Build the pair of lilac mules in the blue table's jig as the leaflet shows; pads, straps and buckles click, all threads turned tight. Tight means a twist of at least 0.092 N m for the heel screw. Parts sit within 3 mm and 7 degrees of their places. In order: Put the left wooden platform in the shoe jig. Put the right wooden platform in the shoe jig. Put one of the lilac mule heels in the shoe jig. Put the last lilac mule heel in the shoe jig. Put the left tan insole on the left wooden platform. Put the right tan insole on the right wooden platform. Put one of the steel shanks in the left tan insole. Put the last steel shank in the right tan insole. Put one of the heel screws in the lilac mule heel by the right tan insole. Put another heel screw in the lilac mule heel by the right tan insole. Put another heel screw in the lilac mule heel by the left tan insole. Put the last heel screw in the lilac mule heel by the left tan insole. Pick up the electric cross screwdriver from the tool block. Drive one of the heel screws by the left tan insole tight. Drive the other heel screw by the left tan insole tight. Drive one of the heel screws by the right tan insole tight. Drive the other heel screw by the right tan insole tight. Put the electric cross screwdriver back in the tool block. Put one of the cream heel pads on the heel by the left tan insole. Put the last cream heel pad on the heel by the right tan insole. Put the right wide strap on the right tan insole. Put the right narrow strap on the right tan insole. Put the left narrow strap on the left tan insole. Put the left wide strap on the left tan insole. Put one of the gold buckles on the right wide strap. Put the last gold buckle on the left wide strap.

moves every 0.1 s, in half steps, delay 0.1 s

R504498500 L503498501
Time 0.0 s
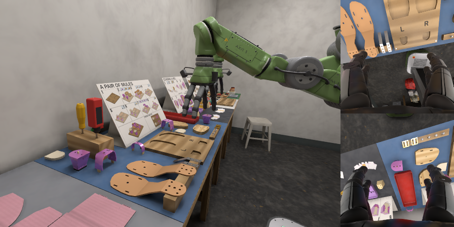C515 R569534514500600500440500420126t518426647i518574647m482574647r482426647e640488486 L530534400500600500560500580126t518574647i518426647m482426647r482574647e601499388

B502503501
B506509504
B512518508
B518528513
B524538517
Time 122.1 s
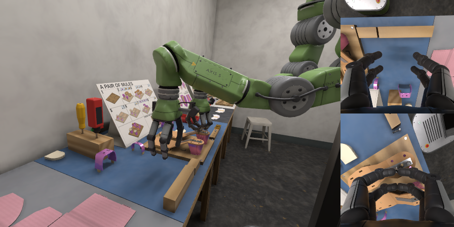C515 R535566434502600505564503423003t519490630i518509630m482506630r482494630e608524441 L501557369500600501455501410068t519542647i518458647m482458646r482542647e576513360

hold
hold
hold
hold
hold
hold
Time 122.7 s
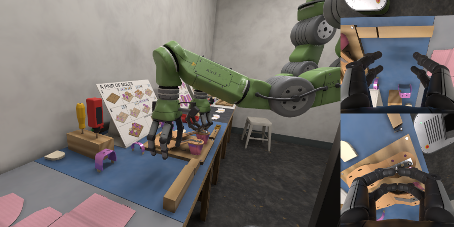C515 R535566434501600505566503425003t519490630i518509630m482506630r482494630e608524441 L501557369500600501455501410068t519542647i518458647m482458646r482542647e576513360

hold
hold
hold
hold
hold
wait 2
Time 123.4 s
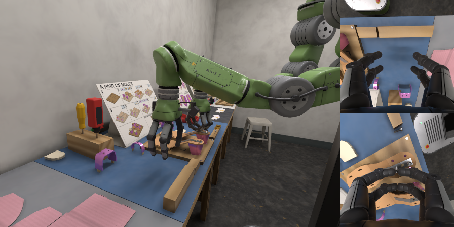C515 R535566434501600505566503424003t519490630i518509630m482506630r482494630e608524441 L501557369500600501455501410068t519542647i518458647m482458646r482542647e576513360

hold
hold
R505504502499500498500
R505500502
R505496502
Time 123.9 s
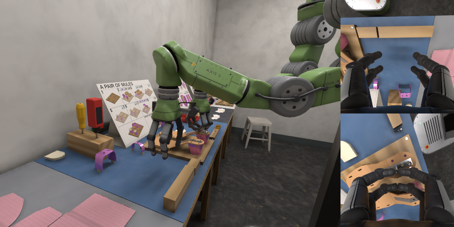C515 R535566434502600505565502424003t519490630i518509630m482506630r482494630e608524441 L501557369500600501455501410068t519542647i518458647m482458646r482542647e576513360

R504496500500500500500
R503496501
R502496499
R502498499
R502502499
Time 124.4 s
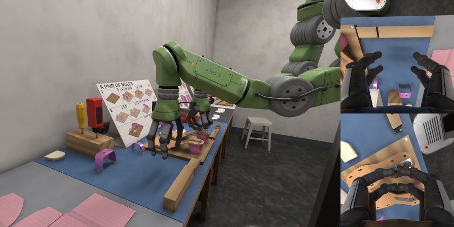C515 R535565434502600505565502424003t519490630i518509631m482506630r482494630e608524441 L501557369500600501455501410068t519542647i518458647m482458646r482542647e576513360

hold
R503502501
R503504501
hold
R503502501
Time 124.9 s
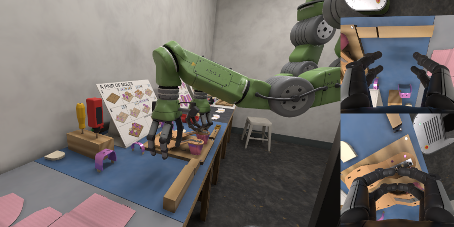C515 R535566434502600505565502424003t519490631i518509631m482506630r482494630e608524441 L501557369500600501455501410068t519542647i518458647m482458646r482542647e576513360

hold
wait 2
R503502501501500502500
hold
R504502500
hold
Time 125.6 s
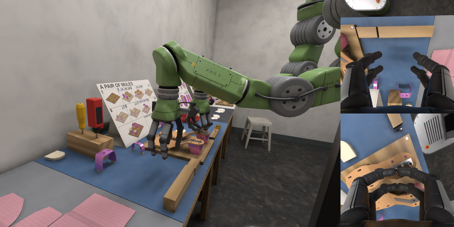C515 R535567434502600505566503425003t519489631i518508631m482506630r482494630e608524441 L501557369500600501455501410068t519542647i518458647m482458646r482542647e576513360

R503502501
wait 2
R503500501t500503499i500497499m500498499r500502499
R503498501t500501500i500499500m500499500r500501500
Rt500499500i500501500m500501500r500499500
R503498501t500498500
Rt500497500i500503500m500502500r500498500
R503496501t500495500i500506500m500507500r500493500
R503490501t500495500i500508500m500509500r500491500
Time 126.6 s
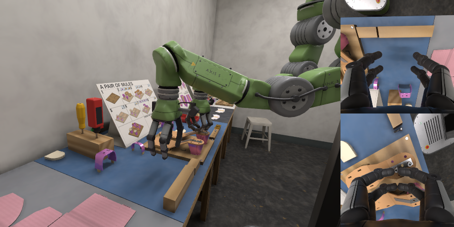C515 R535567434502600505566503425007t519487631i518510631m482508631r482492631e608524441 L501557369500600501455501410068t519542647i518458647m482458646r482542647e576513360

R504484503
R510482511500498500500
R520482524500494500500
R538490544497488499500
R554498563497482499500
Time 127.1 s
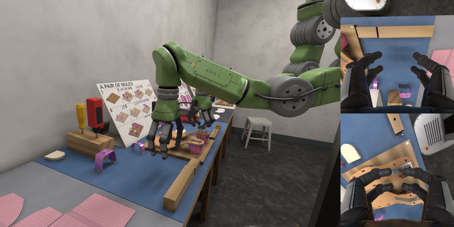C515 R538563437501600505568503426019t519483631i518517631m482517631r482483631e609523442 L501557369500600501455501410068t519542647i518458647m482458646r482542647e576513360

R565508578497474499500
R571514586496470500500
R574520589496470500500
R573524585497472499500
R563530574498474501500
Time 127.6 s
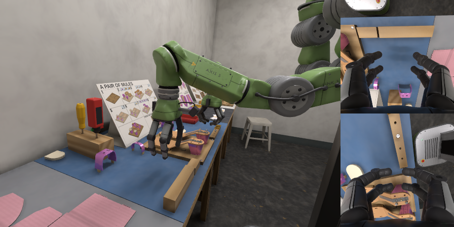C515 R554566457500600501583501444019t519483631i518517631m482517631r482483631e626526448 L501557369500600501455501410068t519542647i518458647m482458646r482542647e576513360

R550536560498476501500
R534536539
R519530522502494499500
R509518509
hold
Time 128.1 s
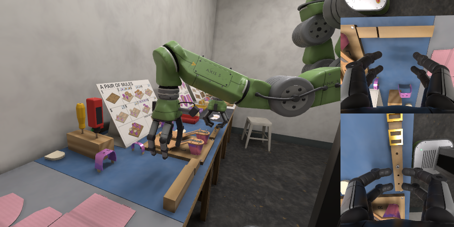C515 R564574469500600500590500456019t519483631i518517631m482517631r482483631e636530449 L501557369500600501456501410068t519542647i518458647m482458646r482542647e576513360

hold
R502500499
hold
hold
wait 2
R502510499498500501500e495516503
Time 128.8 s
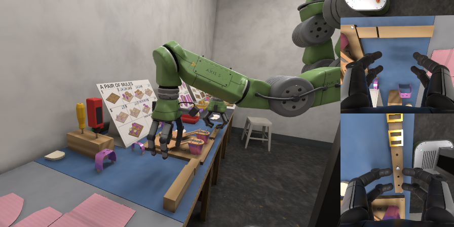C515 R564575469500600500590500456019t519483631i518517631m482517631r482483631e636530449 L501557369500600501455501410068t519542647i518458647m482458646r482542647e576513360

R501520497497500499500e498518501
R501522497
R502514499
hold
R503502501
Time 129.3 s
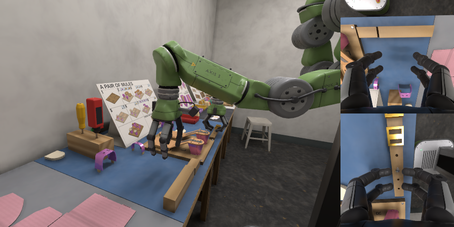C515 R564579469501600499590499456019t519483631i518517631m482517631r482483631e636533449 L501557369500600501455501410068t519542647i518458647m482458646r482542647e575514360

hold
R502500499
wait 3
R502500499501500502500t500506500i500494500m500495500r500505500
R502502499
Rt500505500m500495500r500505500
